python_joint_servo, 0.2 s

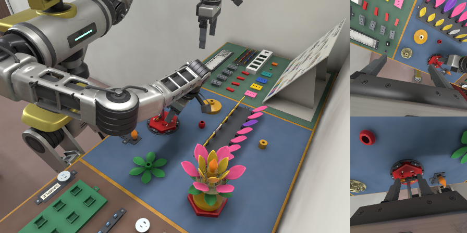R joints 81 -1 -95 75 -75 87 78, 349 79 66, -39 3 -92, -7 -100 0, 44. L joints -23 129 27 110 -56 78 -147, 388 308 260, 0 0 -100, 0 -100 0, 110. Torso joints 393. Base. Camera 607 -522 633, -28 69 -66, 92 39 1
right.servo_j([1.411, -0.010, -1.658, 1.304, -1.305, 1.526, 1.370])
right.gripper.move(0.044)
left.servo_j([-0.395, 2.247, 0.477, 1.913, -0.985, 1.365, -2.567])
left.gripper.move(0.110)
torso.move(0.393)
base.move(0.000, 0.000, 0.000)

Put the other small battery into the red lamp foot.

right.servo_j([1.378, 0.025, -1.668, 1.384, -1.319, 1.443, 1.534])
right.gripper.move(0.040)
